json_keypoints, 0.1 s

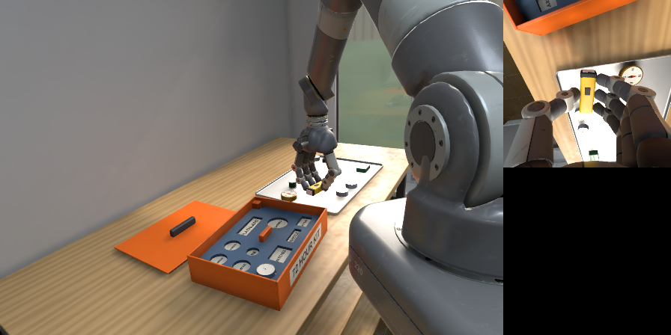R -5 -611 82, 0 0 -100, 51 -86 0, 24, tips 0 -24 175, 30 24 178, 0 23 178, -30 23 178. Base. Camera 315 243 484, -13 -93 -35, -98 18 -9
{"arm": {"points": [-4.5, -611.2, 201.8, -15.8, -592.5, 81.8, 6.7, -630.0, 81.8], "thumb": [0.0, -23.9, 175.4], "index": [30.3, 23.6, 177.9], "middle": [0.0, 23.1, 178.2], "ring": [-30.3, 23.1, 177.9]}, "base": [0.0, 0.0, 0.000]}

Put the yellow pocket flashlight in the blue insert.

{"arm": {"points": [8.8, -606.7, 211.2, 2.8, -592.5, 91.3, 13.8, -619.2, 91.0], "thumb": [0.0, -17.9, 173.4], "index": [30.3, 20.0, 177.1], "middle": [0.0, 17.2, 176.4], "ring": [-30.3, 19.7, 176.8]}, "base": [0.1, 0.0, 0.000]}
